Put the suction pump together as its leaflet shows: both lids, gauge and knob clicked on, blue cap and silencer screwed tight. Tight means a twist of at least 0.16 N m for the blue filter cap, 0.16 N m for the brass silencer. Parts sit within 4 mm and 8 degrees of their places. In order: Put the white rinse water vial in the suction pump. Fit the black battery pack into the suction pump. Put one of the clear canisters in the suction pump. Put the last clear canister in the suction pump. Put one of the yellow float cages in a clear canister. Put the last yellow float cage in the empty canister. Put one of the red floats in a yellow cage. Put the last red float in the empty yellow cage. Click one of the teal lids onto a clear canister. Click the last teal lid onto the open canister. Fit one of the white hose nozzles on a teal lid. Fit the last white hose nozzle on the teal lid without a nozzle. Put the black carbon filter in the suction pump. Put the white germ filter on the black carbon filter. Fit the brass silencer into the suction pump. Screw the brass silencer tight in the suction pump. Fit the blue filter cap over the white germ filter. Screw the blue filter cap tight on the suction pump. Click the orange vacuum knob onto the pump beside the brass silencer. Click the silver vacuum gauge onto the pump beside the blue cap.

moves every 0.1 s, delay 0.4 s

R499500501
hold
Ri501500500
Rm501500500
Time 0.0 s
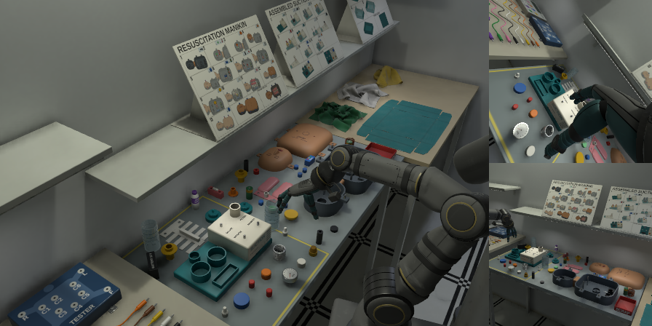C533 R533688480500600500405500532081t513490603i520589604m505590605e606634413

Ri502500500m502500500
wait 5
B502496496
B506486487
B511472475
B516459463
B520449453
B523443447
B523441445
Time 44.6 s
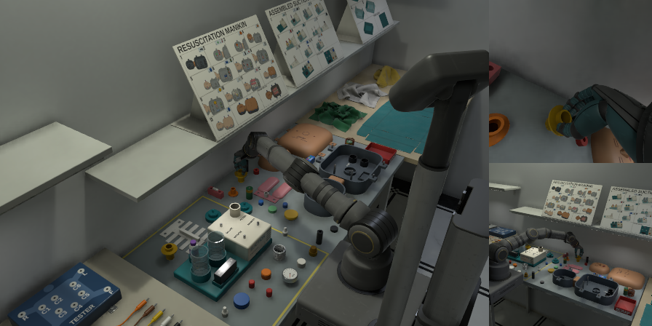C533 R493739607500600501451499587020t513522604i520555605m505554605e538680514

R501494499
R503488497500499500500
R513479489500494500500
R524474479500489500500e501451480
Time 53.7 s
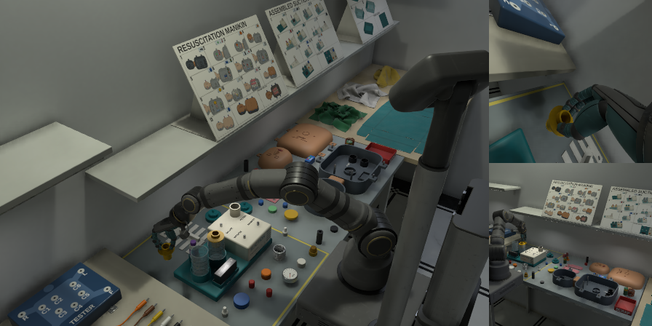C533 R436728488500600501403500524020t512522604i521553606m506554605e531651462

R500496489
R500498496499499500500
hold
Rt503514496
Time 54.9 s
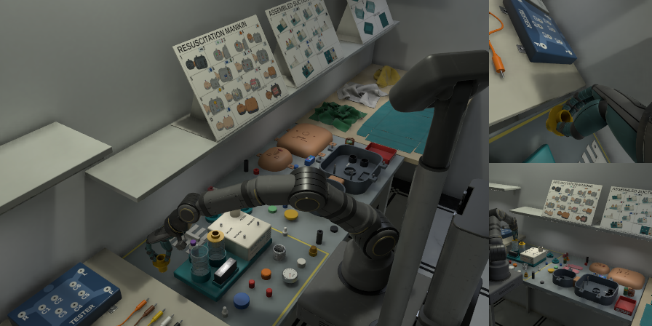C533 R440724471501600500402501522019t513522604i521554606m506554605e536649453

R499501502 B477501499
hold
hold
Ri498491497
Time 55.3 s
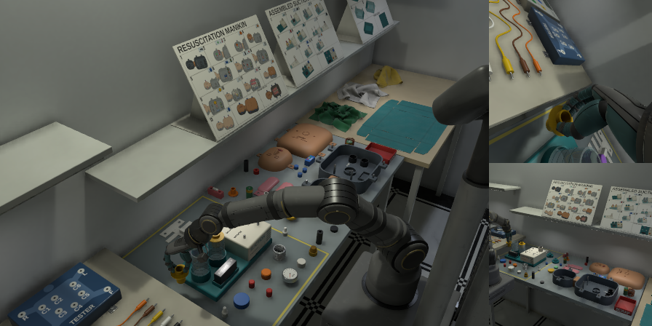C533 R454723461500600500402500522019t513522604i521554606m506554605e551649441

hold
hold
hold
R500498501
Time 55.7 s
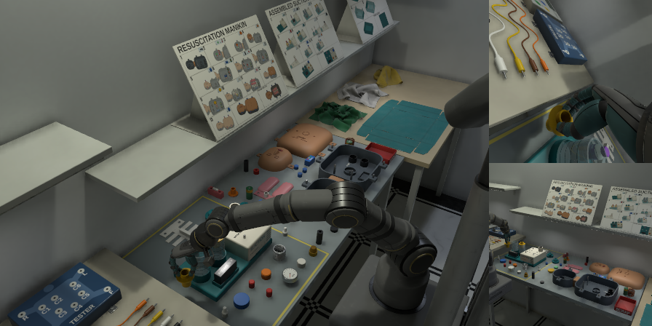C533 R455724460500600500402500522019t513522604i521554606m506554605e552649440

R501489503
R503476505
R505458510500499500500
R508445516
R514446528500498500500
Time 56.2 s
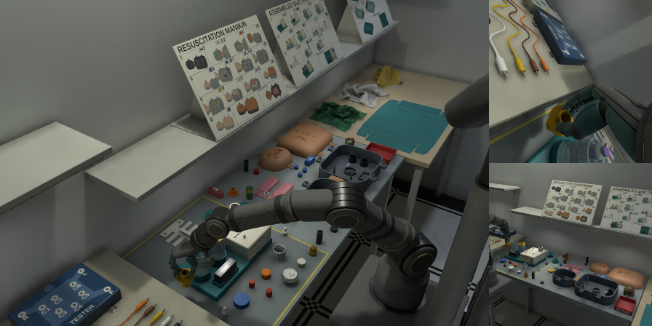C533 R455724460500600500402500522019t513522604i520553606m506554605e552649440

R520457539500498500500
R522478542499498500500
R519498538499498500500
R513516525
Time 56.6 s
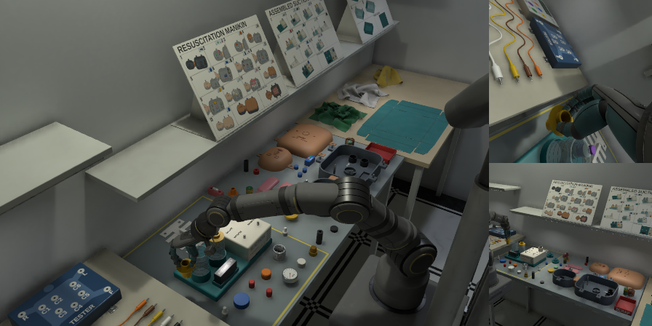C533 R456711463500600500402500521019t513522604i520553606m506554605e557644442

R507526515
R503528506
R501525502
R501516501
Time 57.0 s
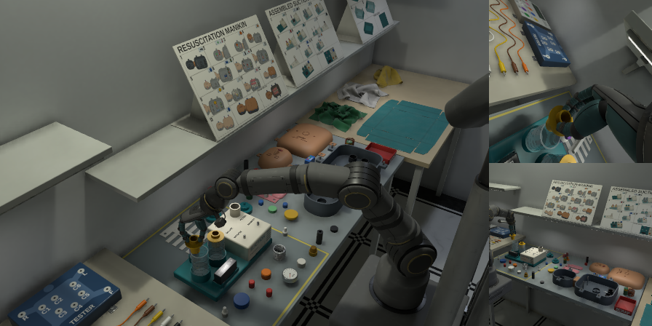C533 R463705476500600499402500519019t513522604i520553606m506554605e561640448

hold
hold
hold
hold
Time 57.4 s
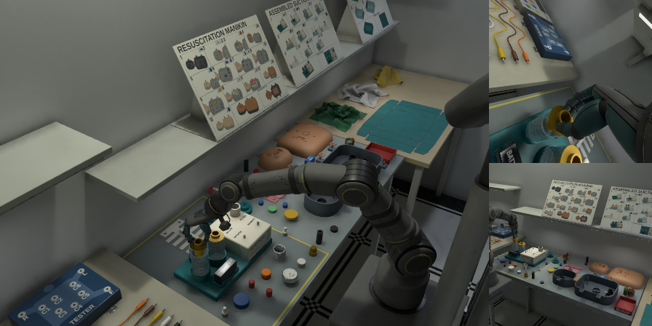C533 R463712477500600499402500519019t513522604i520553606m506554605e559641450

R500501501499500501500
R500502501497500501500
R500505501
R500508501t501510498i499493498m500496499
R500508500t500504499i500498499m500499499
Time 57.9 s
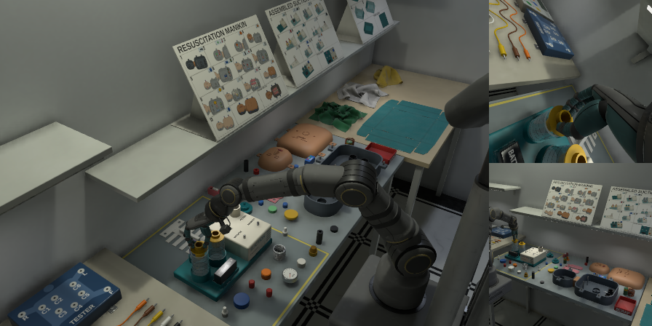C533 R463714477500600499402500519019t513522604i520553606m506554605e559641450

R500507500t500499500i500501500m500501500
Rt500499500i500501500m500501500
Rt500498500i500502500m500502500
Rt500498500i500502500m500503500
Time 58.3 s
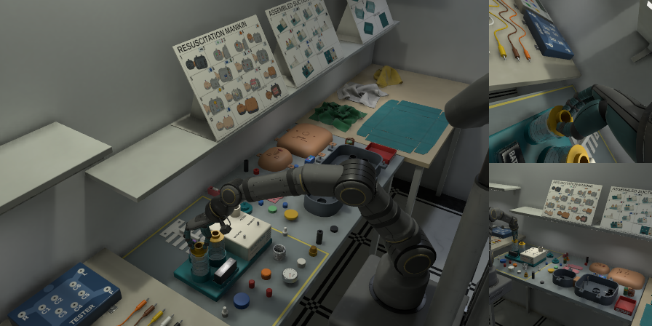C533 R463716477499600497402500519020t513521605i521554606m506554605e559642451

Rt500495500i499507500m500506500
Rt500493500i499510500m500509500
Rt500496500m500507500
Ri500504500
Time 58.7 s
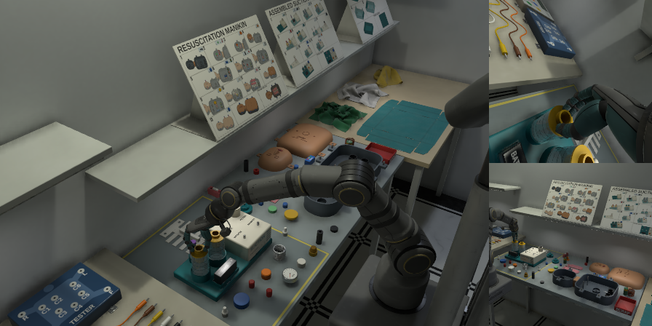C533 R463717477499600497402500519024t513519605i521556606m506556605e558642451

hold
R501496501t500503500i500498500m500499500
R502488501t500508499i500496499m499497499
R509481499500497500500t500503500m500498500
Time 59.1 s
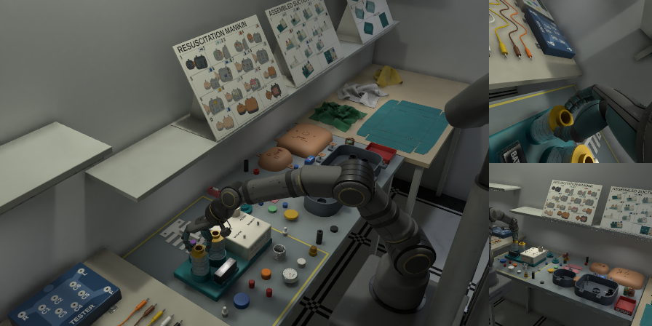C533 R463717477499600497402500519039t513514605i520565606m506565605e558642451

R522477496500492500500t500502500m500499500
R538484493501487500500t500505499i500496499m500497499
R553496490501483500500t499500500i500501500m499500500
R560513488501482500500t500504499i500499500m500498500
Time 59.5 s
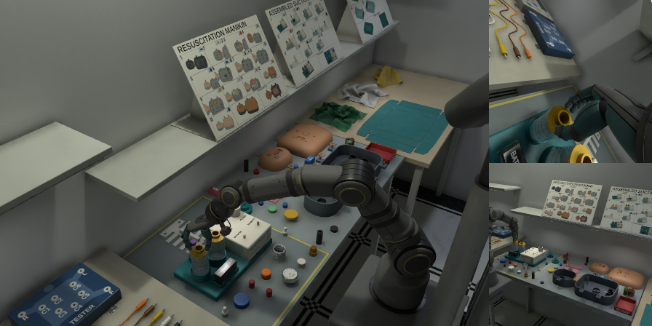C533 R464714477499600497402500518031t513519604i520562605m505563605e560641451

R562529487501482499500t500497501i500501501m500499501
R558541488501483499500t500502500i500499500m500499500
R553550490501483499500t500497500
R546554494501485499500t500498500e501501509
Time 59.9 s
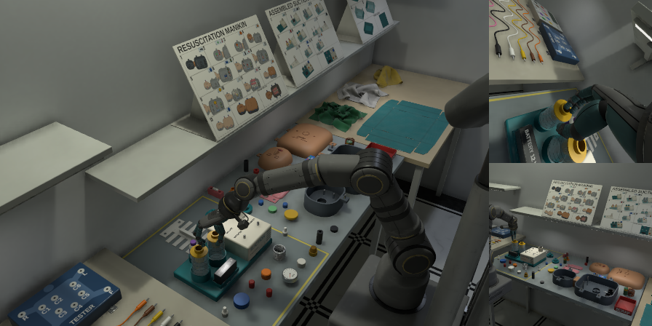C533 R477712474499600498400499503029t513520604i520561605m505562605e572634453

R537556498501486499500
R526550501501489500500
R516540503
R508526504
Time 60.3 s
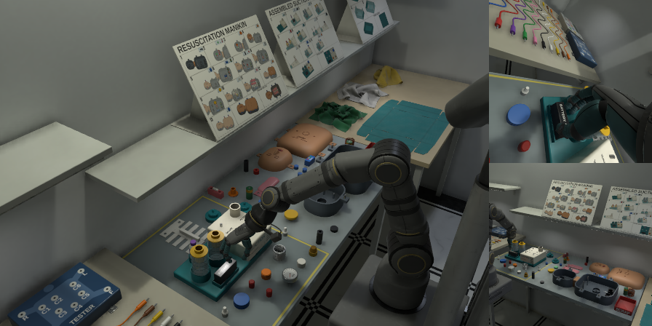C533 R495726470500600499401500485029t513519604i520560605m505561605e578631457

hold
hold
hold
hold
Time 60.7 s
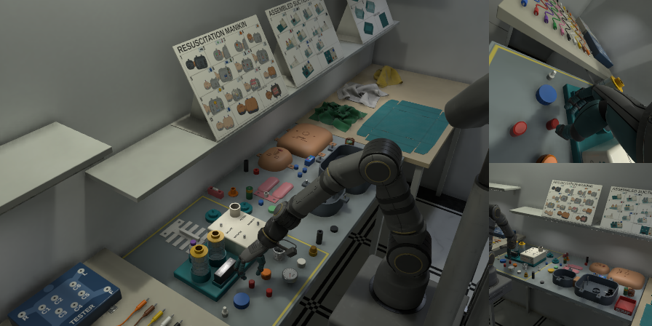C533 R501740471500600500403500476030t513518604i520560605m505561605e573634460

hold
R499504500
R499509500500499499500
R499512500
R499512500t500502500i500499500m500498500
R500510500t500504500i500497500m500496500
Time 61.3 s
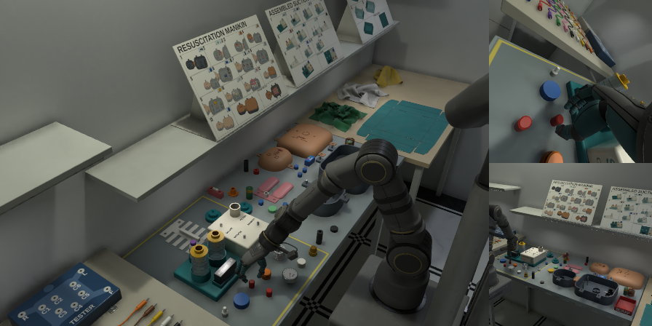C533 R501741471500600500403500475030t513518604i520560605m505561605e573634461

R500508501t500504500
Rt500504500i500497500m500496500
Rt500504500i500497500m500496500
Ri500497500m500496500
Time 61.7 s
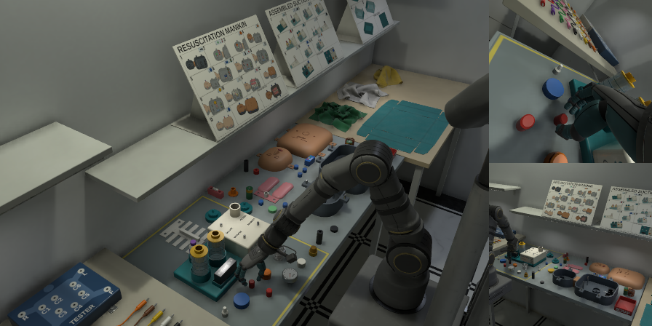C533 R501745471501600500403501475027t513520604i520559605m505559605e570636462

Rt500503500i500497500m500496500
Rt500503500i500497500m500496500
Rt500504500i500497500m500496500
Rt500499500i500497500m500498500
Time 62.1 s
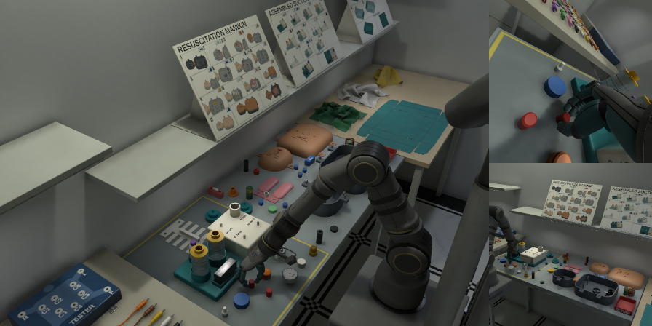C533 R501746471501600500403501475018t513524604i520555605m505554605e569637463

Ri500496500m500501500
Rt500504499i499500500m500499499
Rt501510498i499500500m500497499
Rm500496499
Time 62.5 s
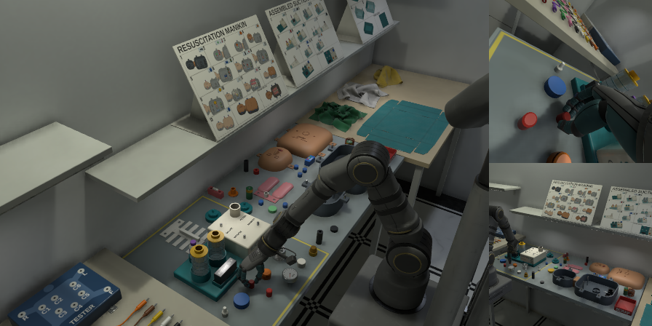C533 R501746471501600500403501475013t513526605i520552605m505551605e569637463

Rt500507498i500498499
Ri500496498m500495498
Rt500506498i500496499
R500498500t500507498
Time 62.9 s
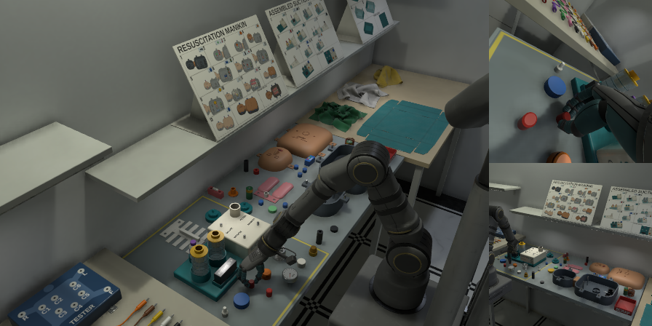C533 R501746471501600500403501475012t513528604i520553605m505552605e569637463

R500490500t500508498
R500478501500501500500
R496460505500502500500
R491446510500504500500
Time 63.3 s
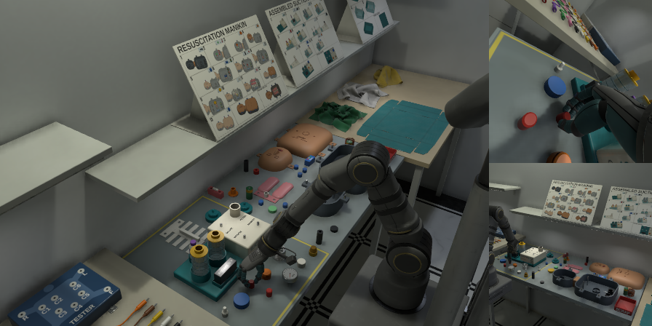C533 R501746471501600500403501475012t513527604i520552605m505551605e569637463

R482438516500505500500t500508498m500495498
R474437522500506500500i499496499
R467442528500507500500t500509498
R462446532500507500500t500509497
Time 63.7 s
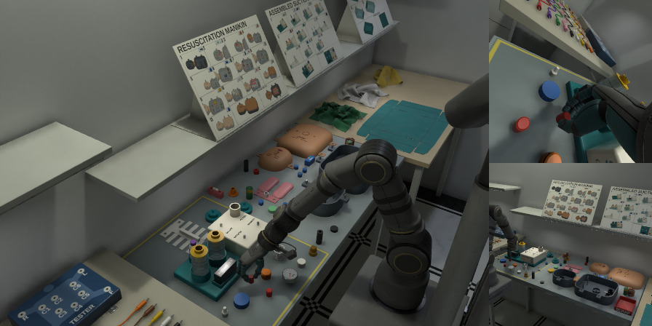C533 R500736472500600500403500476011t513527604i520552605m505551605e575633460

R458453535500508500500
R456459536500508500500
R459473533500507500500t500510497m499494498
R466487528500506500500
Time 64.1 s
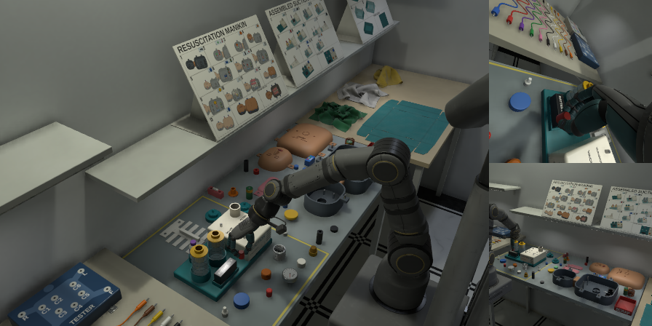C533 R491718479500600500402500483011t513527604i520552605m506551605e577632457

R477501519
R488510511500503501500
R495510505
hold
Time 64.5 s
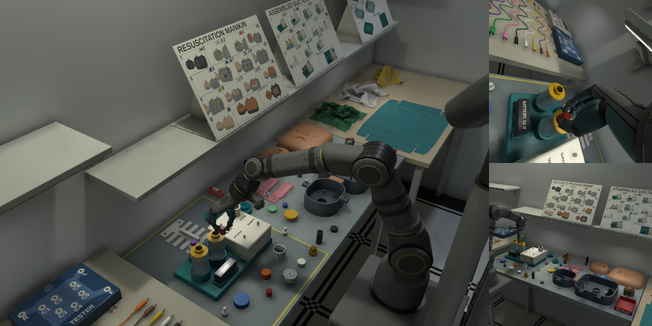C533 R477707490501600499400501491011t513528604i520552605m505551605e569636460

hold
hold
hold
hold
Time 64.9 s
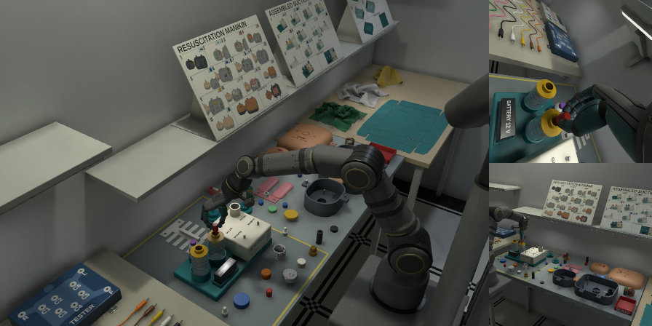C533 R475710492500600500400500493011t513528604i520552605m505551605e565638461

R501501500500500502500
R501502500499500503500
R501505500499500503500
R501507500
R501508500
R500507500t500507498m500496498
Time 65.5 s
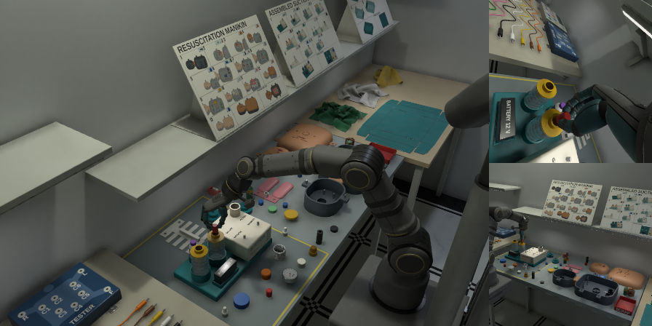C533 R475710492499600500400499493011t513528604i520552605m505551605e566638461

R500506501t500502499i500499499m500499499
R500506501t500499500i500501500m500501500
Rt500499500i500502500m500501500
Rt500499500i500502500m500502500
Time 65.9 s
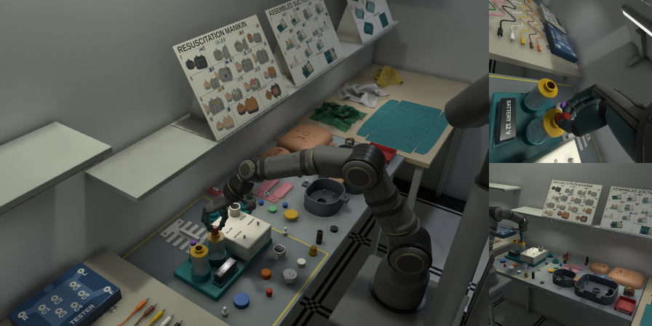C533 R475712492497600499400497493011t513528604i520552605m505551605e566638462

Rt500498500i500503500m500503500
Rt500494500i500506500m500507500
Rt500493500i500506500m500507500
hold
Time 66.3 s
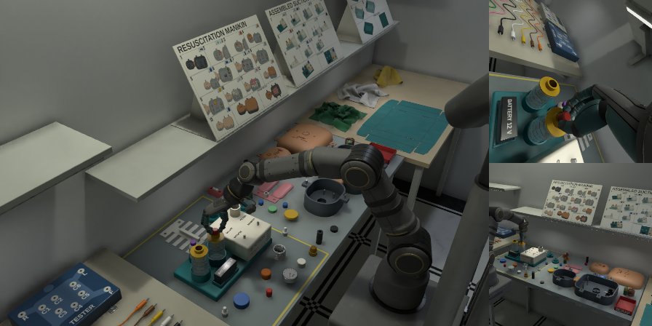C533 R475714492497600499400497493014t513526604i520553605m505552605e565639462

Rm501503500
R501496500
R502490499500498500500
R506485496500495500500
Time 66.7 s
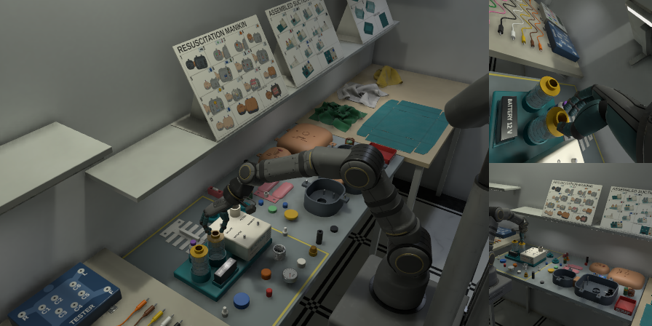C533 R475714492497600499400497493026t513520604i520559605m505559605e565639462

R511485491500489500500
R519492485500483500500
R528502478501479500500
R535514472501477499500
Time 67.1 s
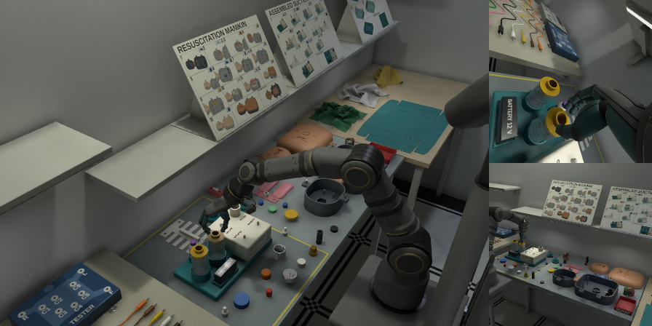C533 R475713492497600499400497492029t513519604i520560605m506561605e566638462

R542524469501476499500
R545533468500476499500e514492496
R547539467500476499500
R547543467500478499500
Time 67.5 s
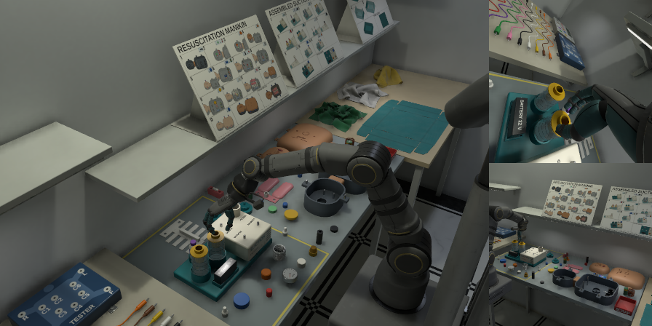C533 R481711487497600499403497475029t513518604i520560605m506561605e572635462

R547545467501479499500
R545545469500481499500
R542543471500482499500
R534537477500486499500
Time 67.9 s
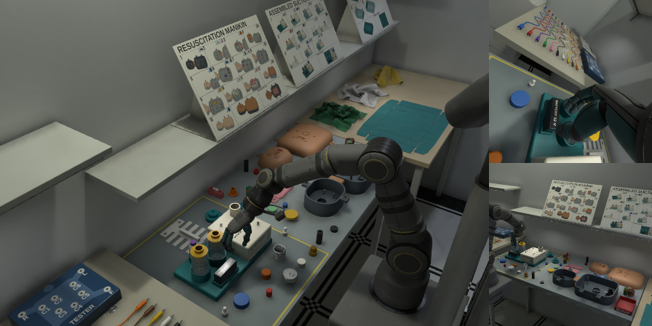C533 R495721476498600500413498451030t513518604i520560605m506561605e576633461

R525528483
R516519490
R508510495500499499500
hold
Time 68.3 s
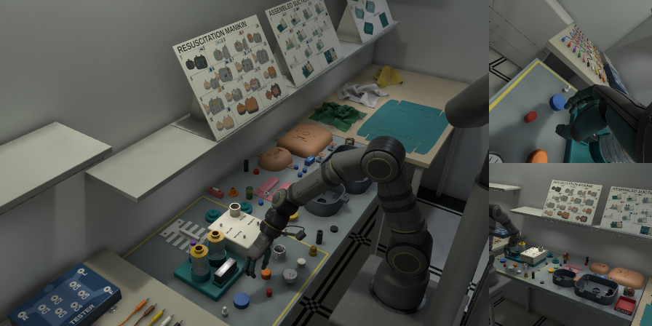C533 R510737466499600500426499432030t513518604i520560605m506561605e576633462

R501501500
hold
hold
R500504501
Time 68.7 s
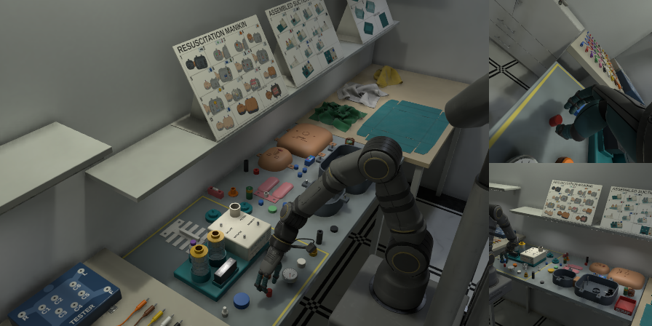C533 R514741463499600500429500430030t513518604i520560605m506561605e575633462

R500508500
R499511500
R500511500t500503500i500498500m500497500
R500509500t500505500i500496500m500495500
R500507500i500496500m500495500
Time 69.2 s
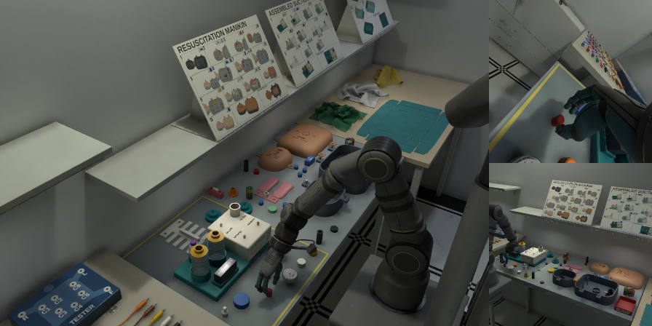C533 R514742463500600500429500430030t513518604i520560605m506561605e574634463

Rt500504500i500496500m500495500
R500502501t500504500i500496500m500495500
Ri500496500m500495500
Rt500503500i500496500m500495500
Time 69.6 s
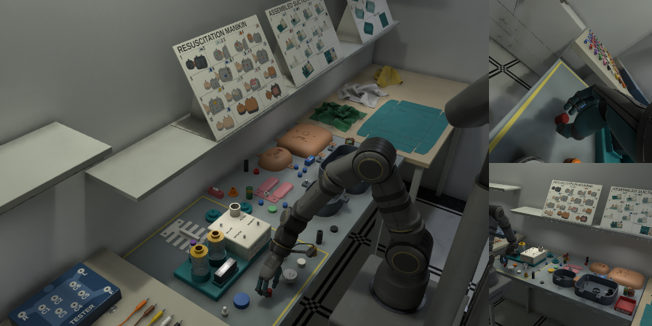C533 R514746463500600500429500430021t513523604i520557605m506556605e572635464

Rt500499500i500496500m500499500
Ri500495500
R499495501i500495500
R498487501500501500500i500495500
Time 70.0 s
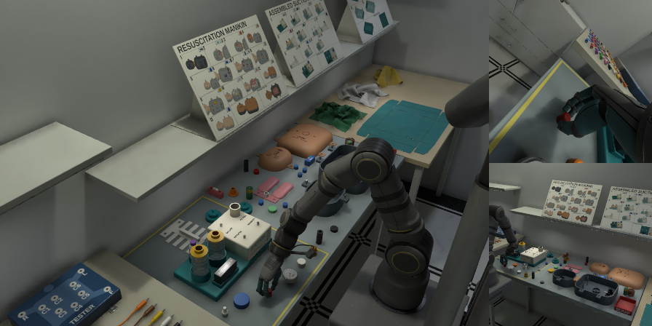C533 R514746463500600500429500430014t513525604i520552605m506552606e572635464

R492476503500505500500t500504499i499499499m500497499
R483466505500513500500t501508498i499499499m500496498
R471460509500519500500t501507499i499500499m500497499
R459456512500524500500i499498499
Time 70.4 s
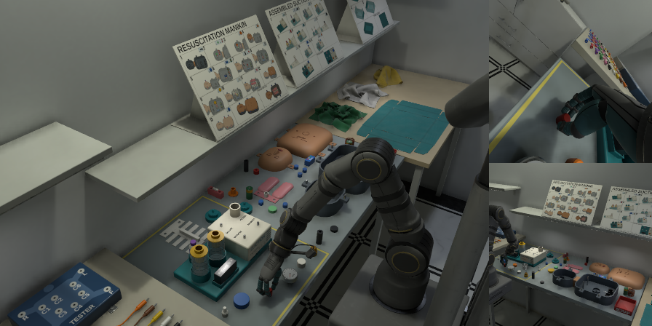C533 R514744463500600500428500430014t513523605i521548606m506552606e572635464

R451454514500526500500t500507499m499497499
R445453516500527500500t500507498i499497499
R443454516500527501500i500496499
R442456517500527501500t501507498m500496498
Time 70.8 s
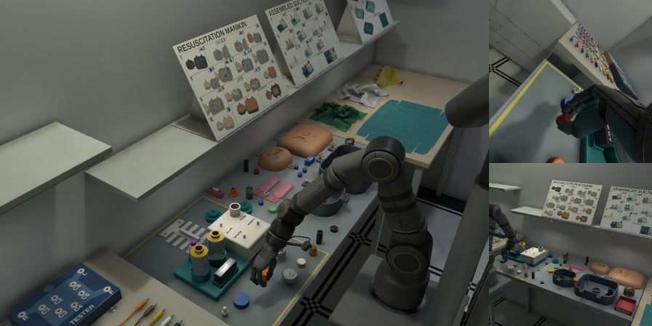C533 R507734465500600500418500443012t513525604i520549605m506551605e577632460

R443459516500527501500t501508498m500495498
R445462516500527501500t501509497i499495498
R448467515500527501500t501510497
R453473514500527501500m500494498
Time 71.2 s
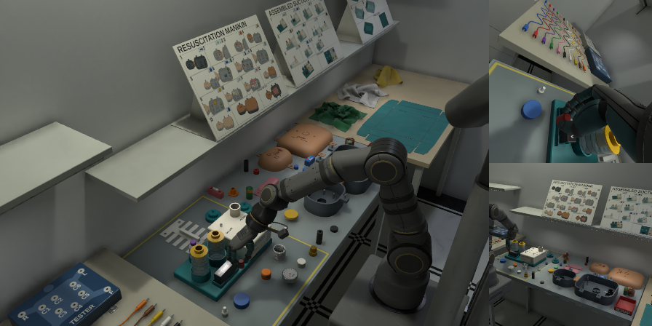C533 R489720470501600500405501469011t513526604i520549605m505551605e576632457

R460482511500525501500
R470492509500522501500
R480502506500516501500
R488510504
